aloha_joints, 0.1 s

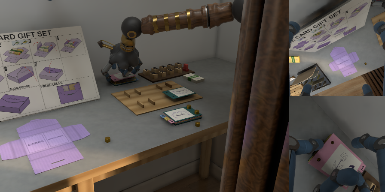R joints 29 68 -97 82 -142 66 -29, 879 -103 32, 54 -3 -84, 5 -100 7, 106, tips 0 -52 178, 55 0 179, 0 73 179, 26 0 113. L joints -41 102 82 84 -98 -98 64, 773 241 405, 4 -2 -100, 32 -95 3, 195, tips 0 110 179, 110 0 179, 0 -110 179, -110 0 179. Torso joints 366. Camera -255 396 470, 80 -44 -40, -48 -87 0
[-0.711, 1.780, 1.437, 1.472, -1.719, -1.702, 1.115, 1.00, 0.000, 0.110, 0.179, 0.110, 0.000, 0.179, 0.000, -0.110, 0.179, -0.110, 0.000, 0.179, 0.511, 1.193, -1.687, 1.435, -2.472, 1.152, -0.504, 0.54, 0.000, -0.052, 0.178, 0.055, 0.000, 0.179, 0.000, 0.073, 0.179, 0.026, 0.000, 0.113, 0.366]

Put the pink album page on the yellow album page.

[-0.711, 1.781, 1.437, 1.473, -1.719, -1.702, 1.115, 1.00, 0.000, 0.110, 0.179, 0.110, 0.000, 0.179, 0.000, -0.110, 0.179, -0.110, 0.000, 0.179, 0.513, 1.189, -1.689, 1.431, -2.471, 1.143, -0.511, 0.47, 0.000, -0.046, 0.177, 0.055, 0.000, 0.179, 0.000, 0.065, 0.179, 0.026, 0.000, 0.113, 0.366]
